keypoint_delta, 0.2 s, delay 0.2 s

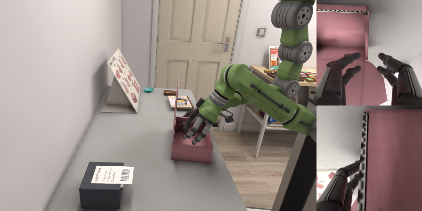R 148 510 954, -76 65 8, -8 3 -100, 4, tips 19 -9 147, 18 11 146, -18 10 146, -18 -10 146. L 139 419 720, -47 88 3, -8 -1 -100, 41, tips 19 29 147, 18 -28 147, -18 -29 146, -18 28 146. Base. Camera 543, 2 40 92, 100 -6 0

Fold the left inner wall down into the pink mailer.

R503513503493492498494491507t500514493i500482491m500482491r500520491 L497498500507503496507503505t500500500i500500500m500500500r500501501 B500500500
